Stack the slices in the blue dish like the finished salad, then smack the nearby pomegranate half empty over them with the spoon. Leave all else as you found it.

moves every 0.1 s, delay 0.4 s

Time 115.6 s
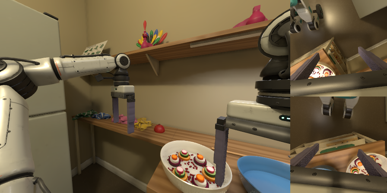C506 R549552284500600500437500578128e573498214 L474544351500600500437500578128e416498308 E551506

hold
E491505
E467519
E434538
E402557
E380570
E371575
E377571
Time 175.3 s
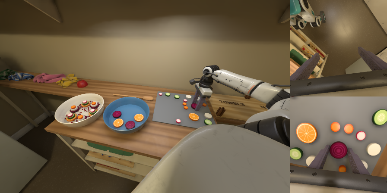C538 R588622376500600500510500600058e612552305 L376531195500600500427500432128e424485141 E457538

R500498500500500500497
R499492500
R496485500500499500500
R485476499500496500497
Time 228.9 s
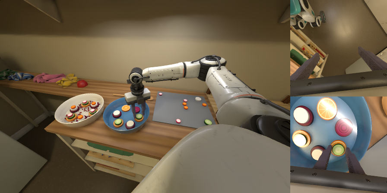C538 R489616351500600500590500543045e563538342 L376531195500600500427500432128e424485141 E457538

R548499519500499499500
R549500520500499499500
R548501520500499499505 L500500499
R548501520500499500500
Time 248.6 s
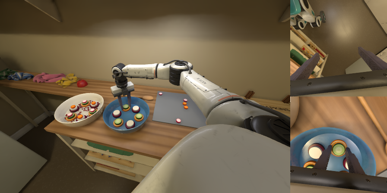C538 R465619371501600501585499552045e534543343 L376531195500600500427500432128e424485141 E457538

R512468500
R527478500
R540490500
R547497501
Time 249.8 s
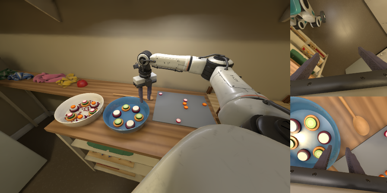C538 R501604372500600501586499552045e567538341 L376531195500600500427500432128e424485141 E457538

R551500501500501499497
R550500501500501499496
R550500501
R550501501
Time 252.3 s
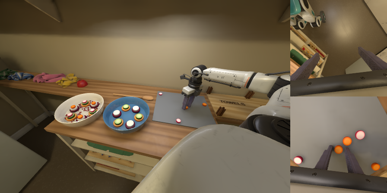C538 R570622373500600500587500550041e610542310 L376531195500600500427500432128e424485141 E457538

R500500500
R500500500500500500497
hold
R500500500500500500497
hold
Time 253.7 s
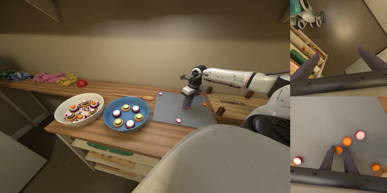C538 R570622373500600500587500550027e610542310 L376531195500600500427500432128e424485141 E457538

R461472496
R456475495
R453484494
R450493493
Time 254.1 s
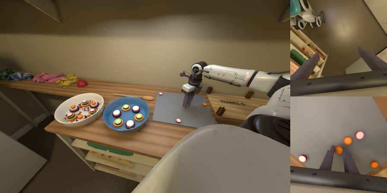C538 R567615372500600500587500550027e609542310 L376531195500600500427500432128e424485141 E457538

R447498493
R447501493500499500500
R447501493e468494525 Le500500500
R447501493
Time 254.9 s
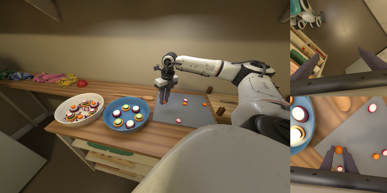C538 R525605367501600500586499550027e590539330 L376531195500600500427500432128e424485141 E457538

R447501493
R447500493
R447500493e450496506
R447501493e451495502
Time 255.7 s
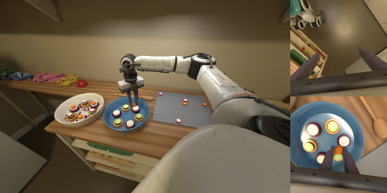C538 R478605361501600500586499551027e550537343 L376531195500600500427500432128e424485141 E457538

R485500499
hold
hold
hold
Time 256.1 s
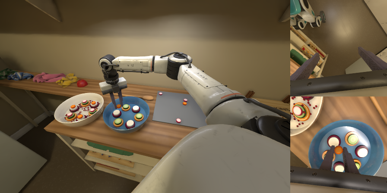C538 R456605358501600500586499551027e529536342 L376530195500600500427500432128e424485141 E457538

R500500500500499500500
hold
R500503500
R501510500
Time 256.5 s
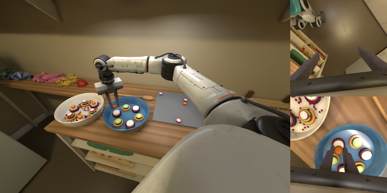C538 R452605358501600500586499551027e525536341 L376530195500600500427500432128e424485141 E457538

R501518500
R500522499
R500519499500500501500
R500513500
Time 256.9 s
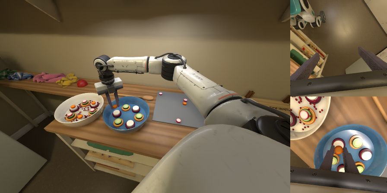C538 R452606358501600500586499552027e525536341 L376530195500600500427500432128e424485141 E457538

R500507501500500500504
hold
hold
hold
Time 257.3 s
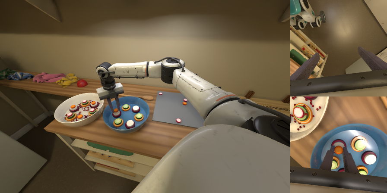C538 R452614358500600500585500552027e525540341 L376530195500600500427500432128e424485141 E457538

R500495500
R500489500
R503480500
R507472499
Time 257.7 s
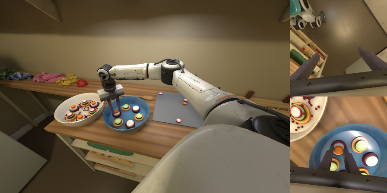C538 R452616358500600500585500552031e525541341 L376530195500600500427500432128e424485141 E457538

R519473497500500500503
R534485495
R545495494499500500504
R549499493
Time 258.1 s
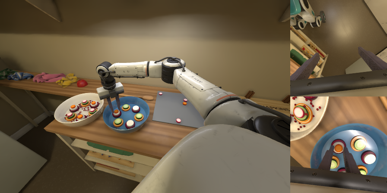C538 R453611358500600500585500552031e526539341 L376530195500600500427500432128e424485141 E457538

R550500493
R550501493 L500500499
R551501493
R551501493
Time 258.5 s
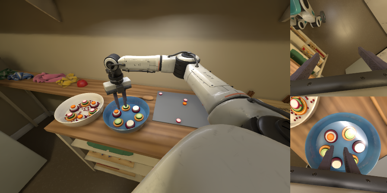C538 R466604356500600500585500552034e541536343 L376530195500600500427500432128e424485141 E457538

R551501493500499499503e547500485 L500500501
R551501493
R551501493499500499505
R551501493
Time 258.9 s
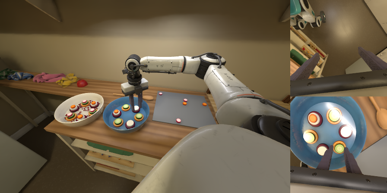C538 R489604353499600500585500552035e563537341 L376530195500600500427500432128e424485141 E457538

R550500493
R550500493
R551501492
R551501493
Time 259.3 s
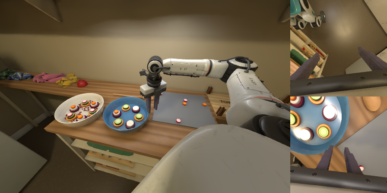C538 R511604350500600500585500553040e585538333 L376531195500600500427500432128e424485141 E457538

R544500494500500500503
R533500495
R519500497e508506485 L500500499
R507500499
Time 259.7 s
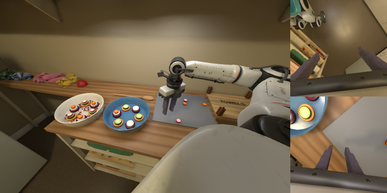C538 R534604346500600500585500552040e604541318 L376531195500600500427500432128e424485141 E457538

hold
R501501500 L499500501
hold
hold
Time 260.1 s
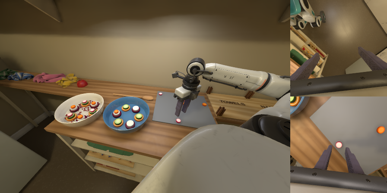C538 R549605344499600500585500552043e613543305 L376531195500600500427500432128e424485141 E457538

hold
R500511500
R499523500
R499530500
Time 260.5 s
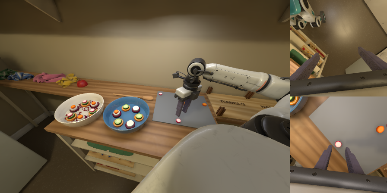C538 R549605344500600500585500552043e613544304 L376531195500600500427500432128e424485141 E457538

R499532500
R500526500
R500517500
R500508500
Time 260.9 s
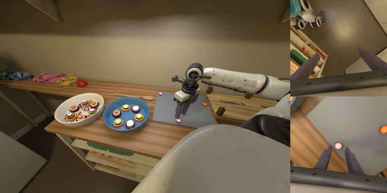C538 R549611344500600500585500552043e613543304 L376531195500600500427500432128e424485141 E457538

R500502500
hold
R500500499500500500497
R500500500500500499496
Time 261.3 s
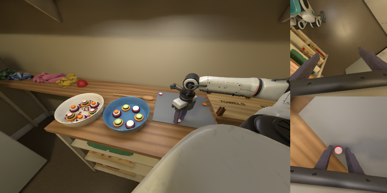C538 R549621344500600500585500552043e613542305 L376531195500600500427500432128e424485141 E457538

hold
hold
R500500500500500501497
hold
R500500500500500500497
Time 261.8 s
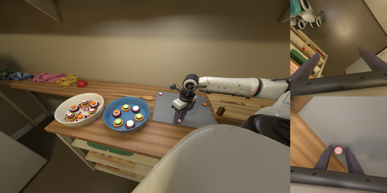C538 R549622344501600500585499552041e612542306 L376531195500600500427500432128e424485141 E457538

hold
R500500500500500500497
hold
R500500500500500500497
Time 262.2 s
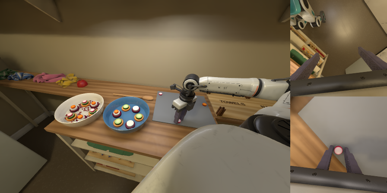C538 R549622344500600500585500552033e613542305 L376531195500600500427500432128e424485141 E457538

hold
R500500500500500500497
hold
R500499500
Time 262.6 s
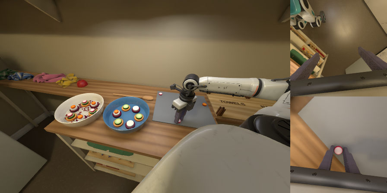C538 R549622344500600500585500552028e612542305 L376531195500600500427500432128e424485141 E457538

R499493500500500500496
R496485500500499500508
R487477499
R475472499
R464472499 L500501500
R458475498
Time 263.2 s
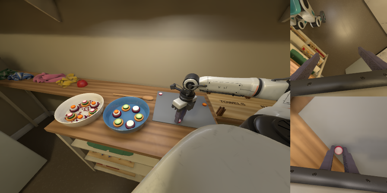C538 R549620344500600500585500552027e613542305 L376531195500600500427500432128e424485141 E457538

R454483498 L500500500
R452491498
R450497498
R449500498e456492530
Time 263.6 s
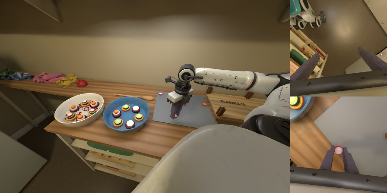C538 R539609344500600500585500553027e607542313 L376531195500600500427500432128e424485141 E457538

R448501498e453492527
R448502498e451494523
R449502498e453495518
R449500499
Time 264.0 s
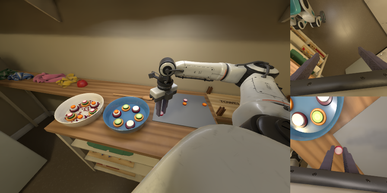C538 R518604343501600500585499553027e591539329 L376531195500600500427500432128e424485141 E457538

R449500498
R448501498
R449501498
R451501498
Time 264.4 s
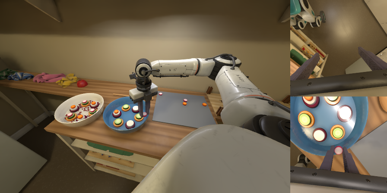C538 R495604342501600500585499553027e569536340 L376530195500600500427500432128e424485141 E457538

R460501499
R472500499
R487500500
hold
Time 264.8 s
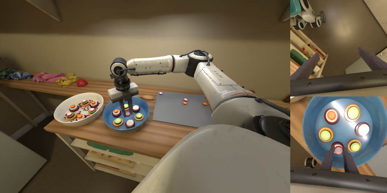C538 R472604341501600500585499553027e546534343 L376530195500600500427500432128e424485141 E457538

hold
R500500500
R499501500
R500508500
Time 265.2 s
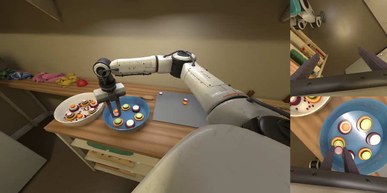C538 R459604340501600500585500553027e534534342 L376530195500600500427500432128e424485141 E457538

R501515501
R501521501
R499522501
R499517500
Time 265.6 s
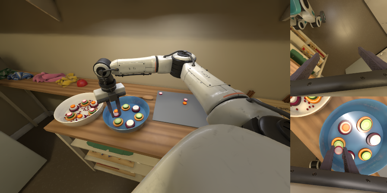C538 R459604341500600500585500553027e534534342 L376530195500600500427500432128e424485141 E457538

R500510500500500500510
R501505500500500500505
hold
R500500500
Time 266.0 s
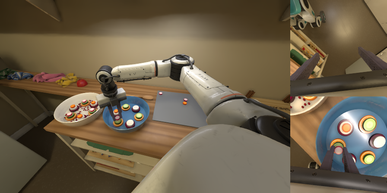C538 R459612341500600500585500553027e533538343 L376530195500600500427500432128e424485141 E457538

hold
hold
R500499500
R500492500
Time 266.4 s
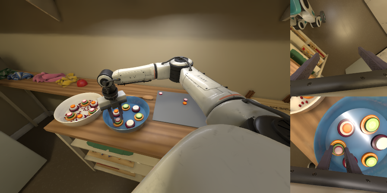C538 R459615341500600500585500553032e533539343 L376530195500600500427500432128e424485141 E457538

R500484500
R504476501
R511471504500501500500
R525479509500502500500
R538491514500503500503
